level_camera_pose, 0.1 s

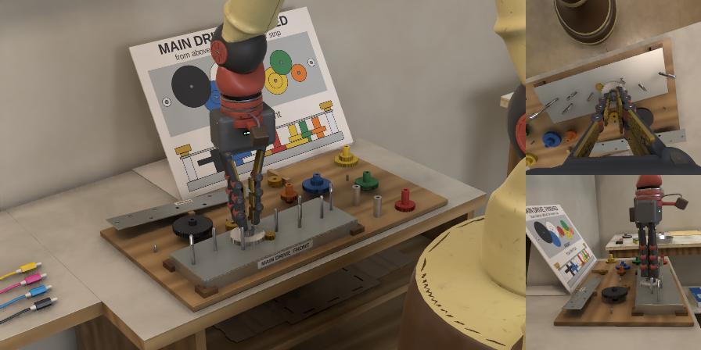R -48 653 1238, 0 100 0, -93 0 -37, 11. Camera 732, -1 43 90, 100 3 0
R488663560500600500407500463011

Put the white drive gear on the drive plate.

R488664560500600500407500463021
